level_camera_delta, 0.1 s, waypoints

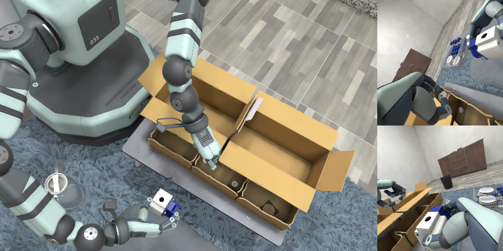R 12 802 166, 50 35 80, 85 1 -53, 61, tips 12 3 104, 17 77 105, 3 77 105, -11 78 102. L 126 759 283, 22 97 -8, -51 19 84, 6, tips 15 -25 90, 15 -51 91, 5 -37 55, -8 -35 49. Camera 1175, 9 89 46, 100 -10 0

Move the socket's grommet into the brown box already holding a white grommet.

R500500500500500500485t503556479i500465494m500482497r500491500 L507511497499491496494t500497499i501503499m500500500r500500500
